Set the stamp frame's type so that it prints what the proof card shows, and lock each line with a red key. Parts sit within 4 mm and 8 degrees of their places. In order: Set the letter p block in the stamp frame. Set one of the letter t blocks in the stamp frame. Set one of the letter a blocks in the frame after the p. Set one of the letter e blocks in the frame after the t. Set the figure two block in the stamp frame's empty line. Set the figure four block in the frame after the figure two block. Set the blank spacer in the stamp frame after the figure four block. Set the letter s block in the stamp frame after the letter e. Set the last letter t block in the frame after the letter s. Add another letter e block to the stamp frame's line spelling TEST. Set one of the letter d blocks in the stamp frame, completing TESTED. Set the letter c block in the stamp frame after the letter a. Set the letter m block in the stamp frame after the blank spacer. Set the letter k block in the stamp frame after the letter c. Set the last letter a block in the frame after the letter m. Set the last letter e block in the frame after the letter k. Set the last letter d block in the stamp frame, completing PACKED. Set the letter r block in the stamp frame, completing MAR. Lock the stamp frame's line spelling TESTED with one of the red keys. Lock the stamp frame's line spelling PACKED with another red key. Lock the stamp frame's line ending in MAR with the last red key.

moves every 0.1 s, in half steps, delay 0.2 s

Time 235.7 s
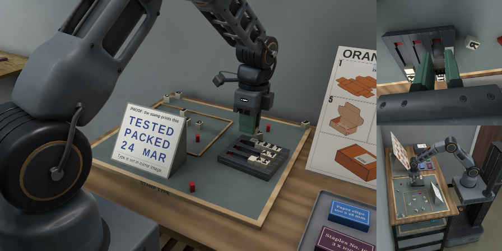C528 R541598429500600500558500582019e492502378

hold
hold
hold
R500508500
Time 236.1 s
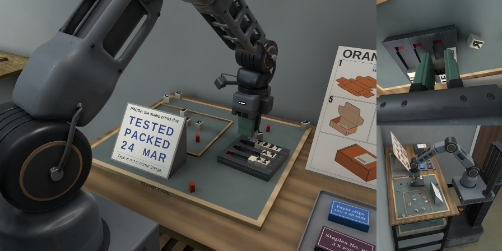C528 R541600429500600500559500580019e492502379

R500518500
R501522499
R501518499
R503514497
R501514499
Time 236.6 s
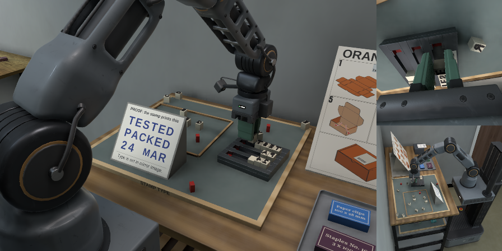C528 R541603429500600500559500580019e494504380

R501512499
R501510499
R501506499
hold
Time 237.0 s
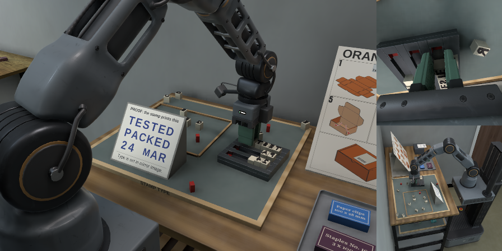C528 R542606428500600500559500580019e494505380

hold
R499500501500500500510
R500500500500500500505
R500500500
hold
R500498500
